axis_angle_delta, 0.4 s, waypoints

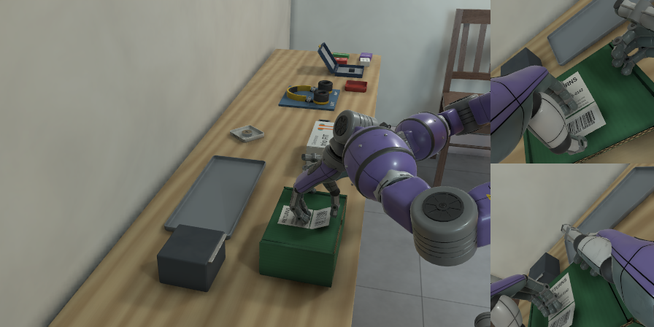R 582 -34 129, 34 92 -21, 90 -38 -22, 0, tips 65 96 80, 23 80 105, 4 84 112, -13 78 106. L 573 43 106, -20 0 -98, -98 -3 20, 42, tips 14 -14 124, 21 -71 126, 4 -71 125, -13 -72 122. Base. Camera 482 992 720, 23 -86 -46, -97 -26 -1

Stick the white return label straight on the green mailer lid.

right position: 0.0 -0.1 -0.2; rotation: 0.38 0.91 -0.15 0.5; index: 0.0 0.0 0.0; middle: 0.0 0.0 0.0; ring: -0.2 0.2 0.1
left position: -1.0 0.0 -0.1; rotation: 0.04 1.00 0.00 3.1; gripper: 4.5; thumb: 0.1 -0.2 0.1; index: 0.1 -0.9 0.0; middle: 0.0 -0.6 0.0; ring: 0.0 -0.6 0.0
base: 0.0 0.0 0.0
